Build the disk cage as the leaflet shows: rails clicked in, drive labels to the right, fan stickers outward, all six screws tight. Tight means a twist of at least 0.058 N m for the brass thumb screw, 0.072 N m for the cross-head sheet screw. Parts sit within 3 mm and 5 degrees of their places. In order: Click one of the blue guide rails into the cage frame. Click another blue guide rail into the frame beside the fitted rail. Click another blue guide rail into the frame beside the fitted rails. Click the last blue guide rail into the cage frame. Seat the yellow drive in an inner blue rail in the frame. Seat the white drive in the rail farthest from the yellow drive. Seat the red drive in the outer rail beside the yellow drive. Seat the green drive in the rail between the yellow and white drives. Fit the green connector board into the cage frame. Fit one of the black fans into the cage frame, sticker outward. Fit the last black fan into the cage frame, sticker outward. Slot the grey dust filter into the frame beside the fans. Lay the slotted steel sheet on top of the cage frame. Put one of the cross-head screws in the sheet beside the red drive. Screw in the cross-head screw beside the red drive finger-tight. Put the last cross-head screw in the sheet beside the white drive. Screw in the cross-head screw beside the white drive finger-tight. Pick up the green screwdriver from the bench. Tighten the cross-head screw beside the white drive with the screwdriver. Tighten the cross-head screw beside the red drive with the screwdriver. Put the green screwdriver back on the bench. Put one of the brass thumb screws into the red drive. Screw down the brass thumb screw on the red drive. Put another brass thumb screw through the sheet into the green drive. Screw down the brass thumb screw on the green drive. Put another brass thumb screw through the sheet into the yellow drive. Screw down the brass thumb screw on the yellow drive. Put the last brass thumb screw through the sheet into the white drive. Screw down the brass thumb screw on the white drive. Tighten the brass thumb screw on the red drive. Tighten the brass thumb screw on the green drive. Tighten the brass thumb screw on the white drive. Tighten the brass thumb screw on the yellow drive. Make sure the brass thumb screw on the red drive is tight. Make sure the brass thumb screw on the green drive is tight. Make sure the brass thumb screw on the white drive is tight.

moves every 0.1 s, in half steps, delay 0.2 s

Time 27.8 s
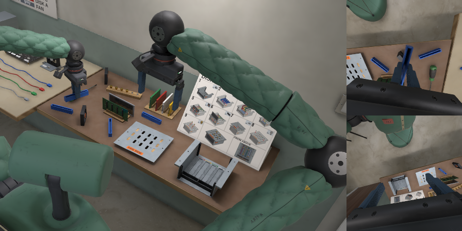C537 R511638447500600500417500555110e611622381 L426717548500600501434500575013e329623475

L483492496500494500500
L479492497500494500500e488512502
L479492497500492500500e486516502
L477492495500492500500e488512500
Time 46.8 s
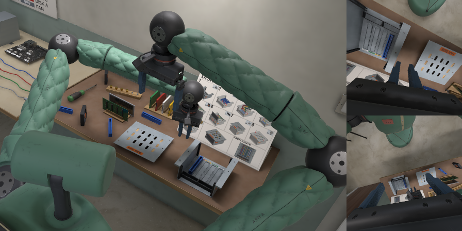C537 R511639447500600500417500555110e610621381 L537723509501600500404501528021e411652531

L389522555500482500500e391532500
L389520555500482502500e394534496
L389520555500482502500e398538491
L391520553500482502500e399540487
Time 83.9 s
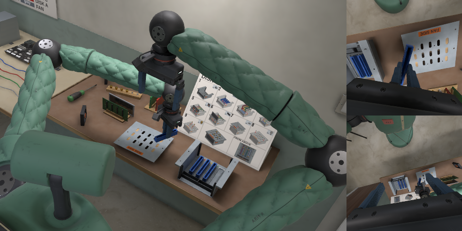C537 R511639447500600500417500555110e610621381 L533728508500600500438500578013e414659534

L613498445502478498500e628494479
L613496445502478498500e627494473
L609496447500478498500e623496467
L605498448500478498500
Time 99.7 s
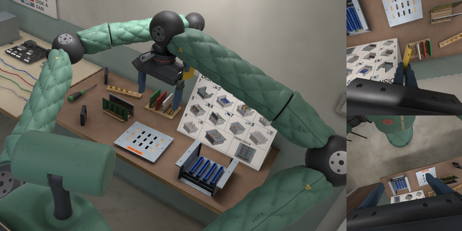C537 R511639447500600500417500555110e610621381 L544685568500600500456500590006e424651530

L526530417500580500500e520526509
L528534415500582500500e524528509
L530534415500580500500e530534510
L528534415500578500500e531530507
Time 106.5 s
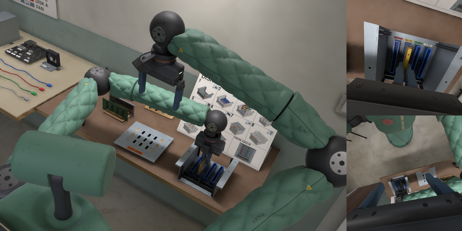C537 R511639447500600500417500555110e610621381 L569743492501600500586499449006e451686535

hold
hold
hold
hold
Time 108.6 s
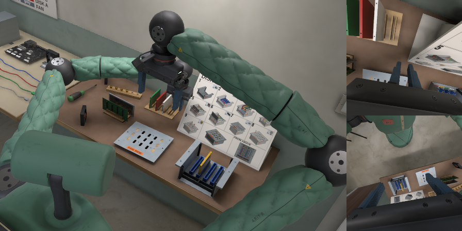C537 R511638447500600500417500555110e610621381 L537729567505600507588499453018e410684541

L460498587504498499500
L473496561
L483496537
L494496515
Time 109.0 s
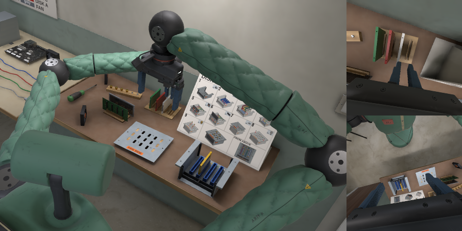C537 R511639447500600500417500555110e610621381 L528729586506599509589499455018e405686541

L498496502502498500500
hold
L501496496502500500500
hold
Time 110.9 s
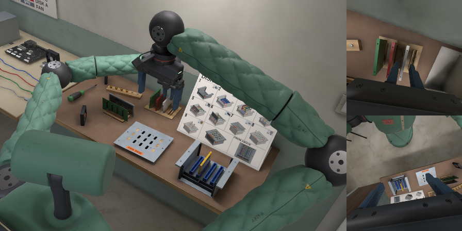C537 R511639447500600500417500555110e610621381 L529738592505599510589500455026e407689541

hold
hold
L499498496500500500474
hold
hold
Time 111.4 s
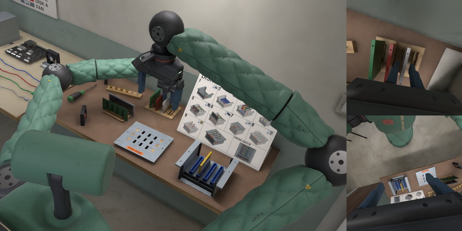C537 R511638447500600500417500555110e610621381 L529742592505599510589500455026e408691542

hold
hold
hold
hold
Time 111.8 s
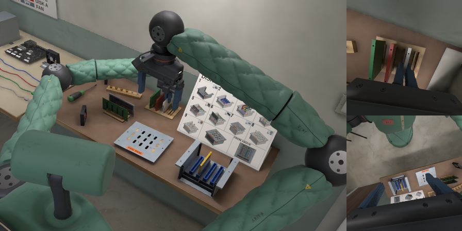C537 R511639447500600500417500555110e610621381 L529743592505599510589500455006e407691542

L500490498
L500458498
L501422496e520470497
L508392483e523456494
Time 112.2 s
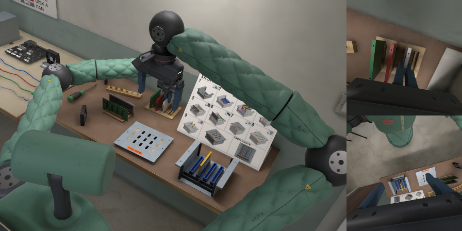C537 R511639447500600500417500555110e610621381 L529741592505599510589500455006e408690541

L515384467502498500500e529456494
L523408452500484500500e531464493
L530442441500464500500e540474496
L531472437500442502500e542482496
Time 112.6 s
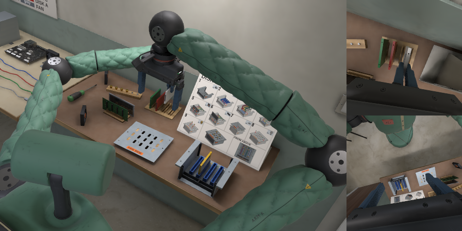C537 R511639447500600500417500555110e610621381 L531719588505599511590500457006e410679540

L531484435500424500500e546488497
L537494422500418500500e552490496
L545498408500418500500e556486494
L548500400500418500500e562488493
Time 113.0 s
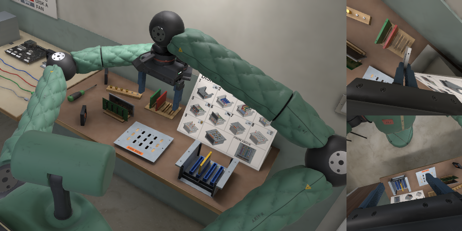C537 R511639447500600500417500555110e610621381 L538714574500599512600500504006e417675539

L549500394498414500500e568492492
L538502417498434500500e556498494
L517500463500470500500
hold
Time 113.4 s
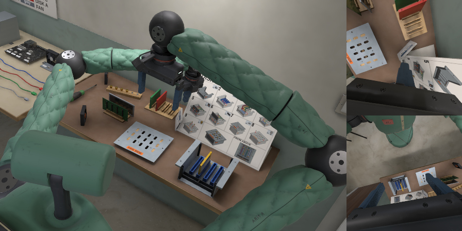C537 R511638447500600500417500555110e610621381 L548715553493599509579500561000e427671537

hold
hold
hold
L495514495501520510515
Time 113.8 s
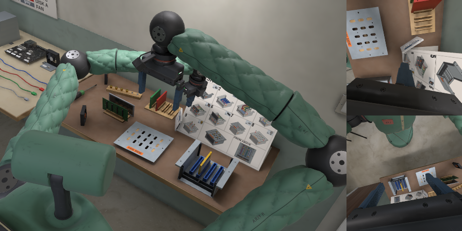C537 R511639447500600500417500555110e610621381 L549715551492599509575500567000e428671537

L493530493503544520500
L491544493506560527500e536514499
L491548495511568531500e536508497
L491548495515568530500e530504496
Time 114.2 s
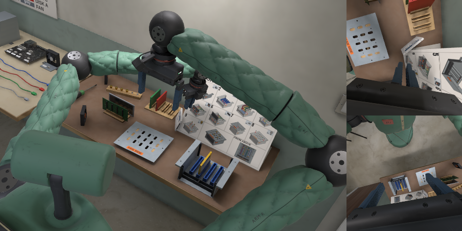C537 R511638447500600500417500556110e610621381 L548720550485598513587507548015e431672537

L491544495516562526500e520502497
L493530497513546516500e516506500
L498518498508530511500e512508500
L498508498505514505500e510510500
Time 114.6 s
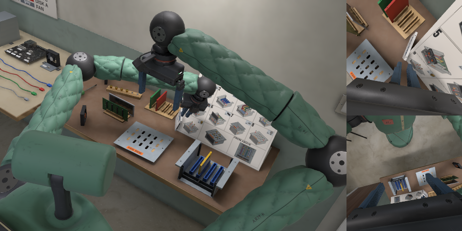C537 R511638447500600500417500555110e610621381 L547731549476591533597525504015e434671536

Le510510500
hold
hold
hold
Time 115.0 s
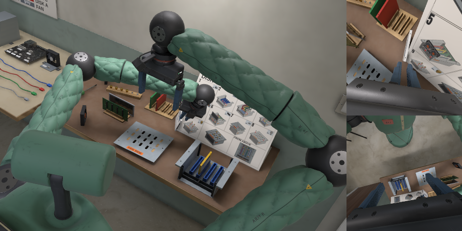C537 R511639447500600500417500555110e610621381 L547733549476589538596528495015e434671536

hold
hold
L498498500
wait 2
L498496498
hold
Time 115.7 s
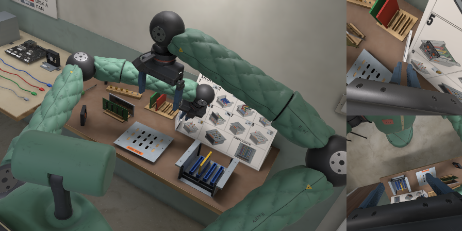C537 R511639447500600500417500555110e610621381 L546733550476589538596528495015e434671536

L498500500
L495514505
L493526509
L493526509
L493520509
L491518507e507516503
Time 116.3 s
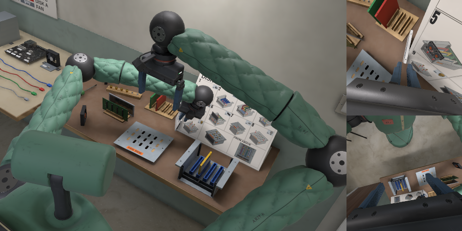C537 R511639447500600500417500555110e610621381 L545737551476589538596528495015e433674537

L491518507e507516503
L493516507e507518503
L495514505e509518503
L496508503e508512501
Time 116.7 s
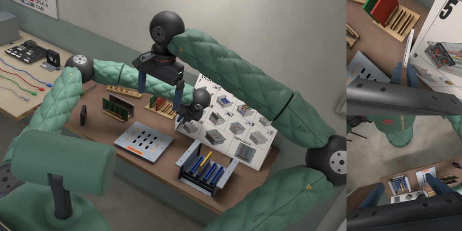C537 R511638447500600500417500555110e610621381 L544741553476589538596528496015e432676538

hold
hold
hold
L500496498498500500485
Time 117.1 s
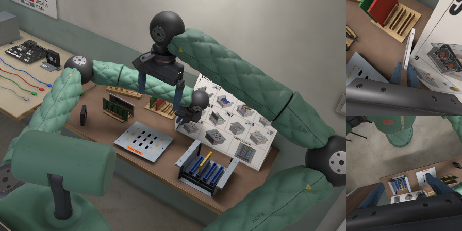C537 R511639447500600500417500555110e610621381 L543744554476589538596528495015e431677538

hold
L500498498
hold
hold
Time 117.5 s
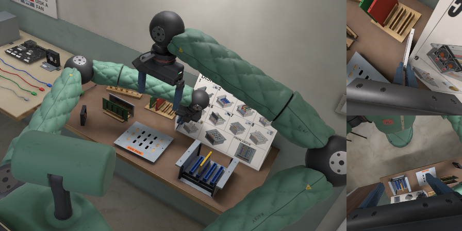C537 R511639447500600500417500555110e610621381 L544744554476590537596528495006e432677538

hold
L497488492
L494478487
L498464476
L503456469
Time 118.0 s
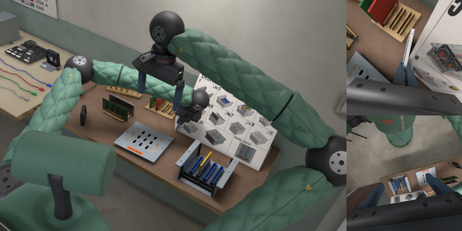C537 R511639447500600500417500555110e610621381 L543743553476590537596528495006e431676538

L505458469
L504468475
L502484488
L499494496
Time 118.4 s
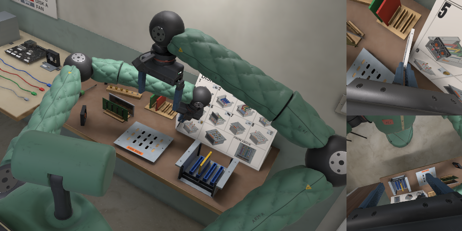C537 R511638447500600500417500555110e610621381 L544735548476590537596528495006e432672537

hold
hold
L503464491e511484494
L508434487502496500500e520450483
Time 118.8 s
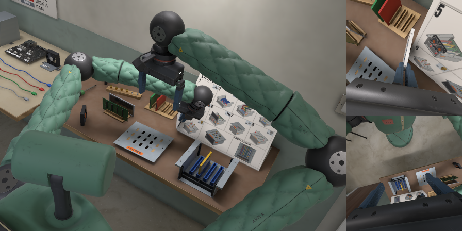C537 R511639447500600500417500555110e610621381 L544734547476590537596528495006e432672537

L513442478502480498500e533442477
L518470471501464496500e547452475
L524484468501450494500e559464475
L525490464501440494500e561476477
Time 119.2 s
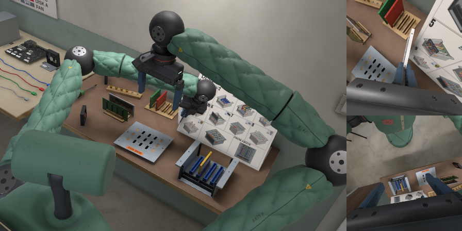C537 R511638447500600500417500555110e610621381 L546724543473590535596527505006e437660532

L528492459501438494500e564468470
L532492455503438493500e565476472
L531488451505438495500e560498481
L531492451505436495500e554510486
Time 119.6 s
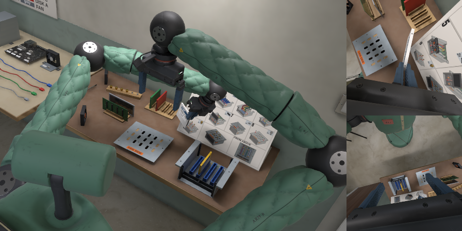C537 R511639447500600500417500555110e610621381 L553723536464591522585522548006e448651526

L534492454505436495500e553512486
L534492456505438495500e548508485
L534494454506438497500e544508485
L533492453506436497500e544508485
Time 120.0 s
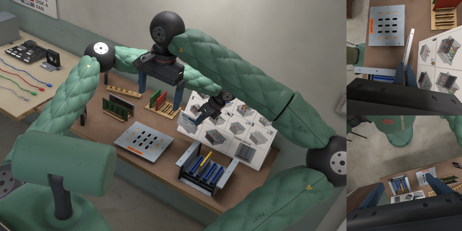C537 R511638447500600500417500555110e610621381 L560721525460591507553517583006e458651522

L534492454506436497500e540506486
L534492454506436499500e538506484
L536492454506436501500e538504482
L536492454506438501500e534504485
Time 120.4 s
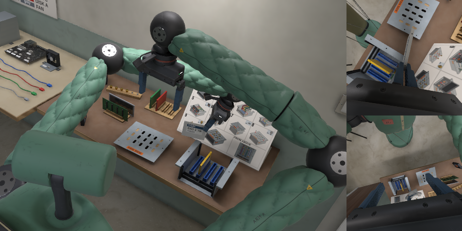C537 R512638447500600500417500555110e610621381 L569720515462592492508512599006e465649518

L536490454506438501500e530506487
L534490456506436501500e527516494
L536492456507436503500e527514492
L536492456507436503500e528502486
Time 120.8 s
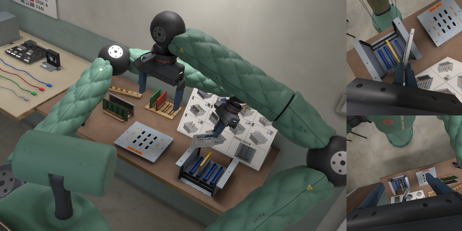C537 R512639447500600500417500555110e610621381 L577719505468592480461507592006e469648516

L534490458505442503500e524498484
L531492461503446504500e524498484
L522502472502460502500
L514508484502474502500
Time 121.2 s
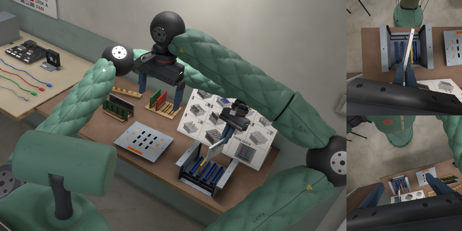C537 R512639447500600500417500555110e610621381 L585718496477593471424501564006e473645512

L503506493500486500500
hold
L496496499
hold
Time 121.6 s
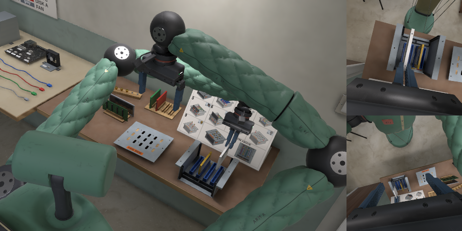C537 R512639447500600500417500555110e610621382 L588720493481593468413500550006e473645512

hold
hold
hold
hold
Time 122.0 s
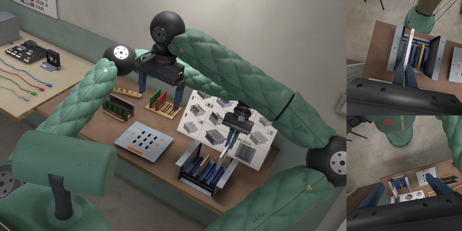C537 R512638447500600500417500555110e610621381 L588720493481593468413500550006e473645511

L496496501
L496496501
L496496501
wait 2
L496508499500502500500
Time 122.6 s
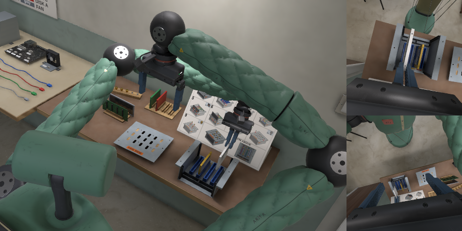C537 R512639447500600500417500555110e610621381 L588720493481593468413500550006e473645512

L496522499
L498536498e517528506
L498544500e517530506
L498550498e517536508
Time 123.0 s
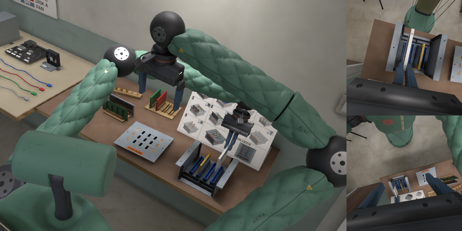C537 R511638447500600500417500555110e610621381 L588723493481593468414500551006e474647512

L496548499e517536508
L498532500
L498518500
R496498499 L496508499
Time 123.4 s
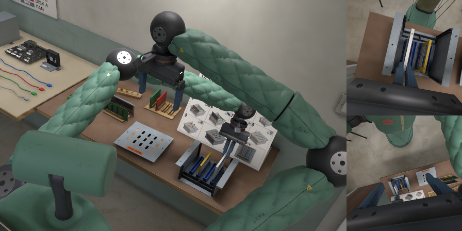C537 R512639447500600500417500555110e610621381 L588735493481593468414500551006e476652514

hold
hold
L498496500
hold
hold
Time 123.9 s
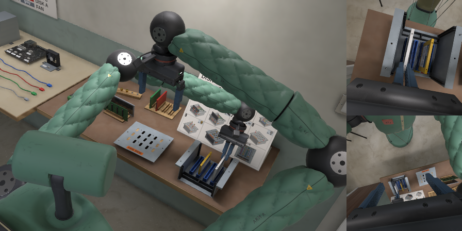C537 R512639447500600500417500555110e610621381 L588736493481593468414500551006e476652514

L498500498
L500502498
L500502500
L498502500
L496502499
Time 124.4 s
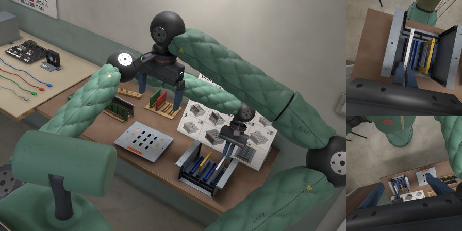C537 R512639447500600500417500555110e610621381 L589737493481593468414500551006e476653514

L496502499
hold
L498500498
L498500498
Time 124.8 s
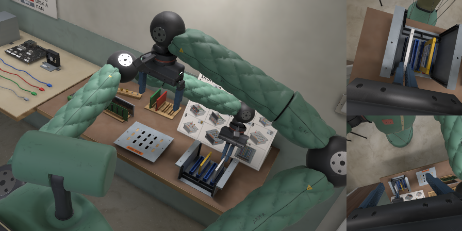C537 R512639447500600500417500555110e610621381 L588738493481593468414500551006e476653514

L498500498
L498500500
L498500500500500498500
L498500498
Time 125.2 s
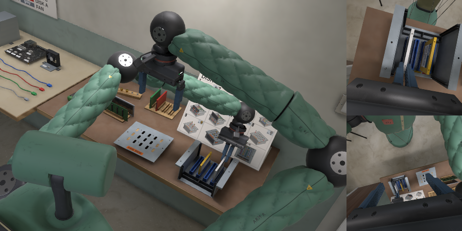C537 R512639447500600500417500555110e610621381 L589739493481593468414500551006e476654514

hold
hold
hold
L498504498
L498510498
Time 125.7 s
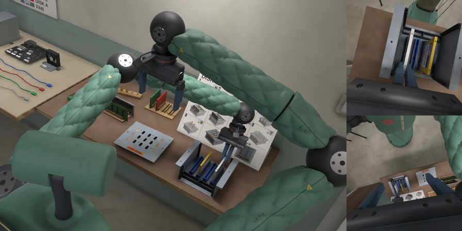C537 R512639447500600500417500555110e610621381 L588739493481593468414500551006e476654515

L498512498
L498508500
L498504500
hold
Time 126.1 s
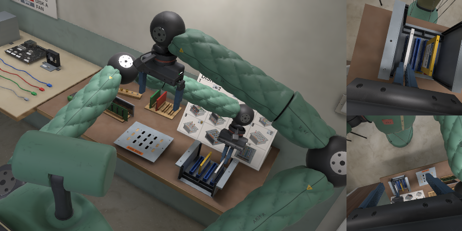C537 R511639447500600500417500555110e610621381 L588742493481593468414500551006e477656515

hold
L498504498500500500512
hold
hold
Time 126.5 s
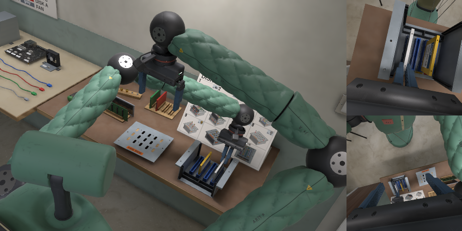C537 R511639447500600500417500555110e610621381 L588742493481593468414500551012e477656515

hold
hold
hold
L496496501
